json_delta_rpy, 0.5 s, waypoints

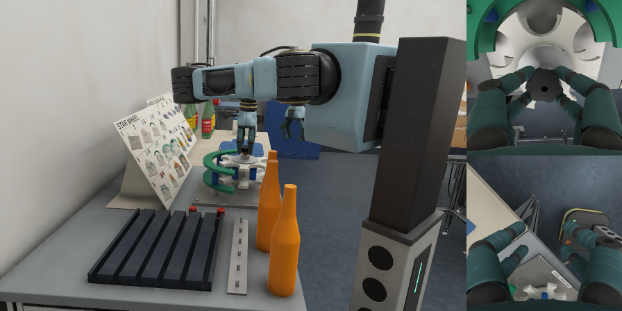R 463 -308 122, -2 -3 -100, -99 -14 3, 45, tips 19 -31 131, 19 31 131, -19 31 131, -19 -31 131. L 424 18 130, 0 1 -100, 64 -77 -1, 23, tips 19 20 130, 19 -19 131, -19 -20 131, -19 18 131. Base. Camera -344 778 426, 71 -65 -29, -67 -75 4

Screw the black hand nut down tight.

{"right": {"position": {"x": -0.5, "y": 0.4, "z": 0.2}, "rotation": {"roll": -0.4, "pitch": -0.1, "yaw": 0.1}, "thumb": {"thumb_x": 0.0, "thumb_y": -0.3, "thumb_z": 0.0}, "middle": {"middle_x": 0.0, "middle_y": 0.2, "middle_z": 0.1}, "ring": {"ring_x": 0.0, "ring_y": -0.5, "ring_z": -0.1}}, "left": {"position": {"x": -1.8, "y": -0.1, "z": 2.3}, "rotation": {"roll": 0.0, "pitch": 0.0, "yaw": -1.4}, "grip": 0.44, "thumb": {"thumb_x": -0.8, "thumb_y": 13.4, "thumb_z": 0.3}, "index": {"index_x": 0.0, "index_y": -15.3, "index_z": 0.3}, "middle": {"middle_x": 0.0, "middle_y": -11.6, "middle_z": 0.2}, "ring": {"ring_x": 0.0, "ring_y": 13.3, "ring_z": 0.3}}, "base": {"forward": 0.1, "left": -0.2, "turn_left": 0.1}}
